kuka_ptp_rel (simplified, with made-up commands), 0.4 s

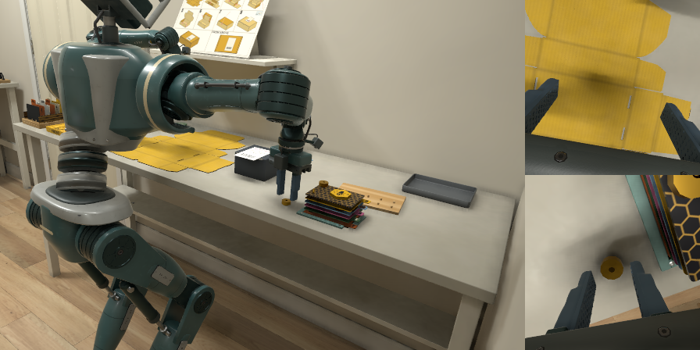R joints 48 104 -65 133 86 -72 42, 263 -401 835, -1 0 -100, -17 -99 0, 39. L joints 109 45 -87 128 -92 92 -95, 400 139 1005, 38 1 -93, 3 -100 0, 110. Torso joints 318. Base. Camera -566 -916 1251, 76 55 -35, 60 -80 5

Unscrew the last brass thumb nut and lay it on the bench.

R: PTP_REL {A1 5.58, A2 0.88, A3 4.31, A4 -2.71, A5 6.96, A6 -7.46, A7 42.86}
L: PTP_REL {A1 0.04, A2 -0.05, A3 0.04, A4 -0.09, A5 0.07, A6 0.05, A7 -0.04}
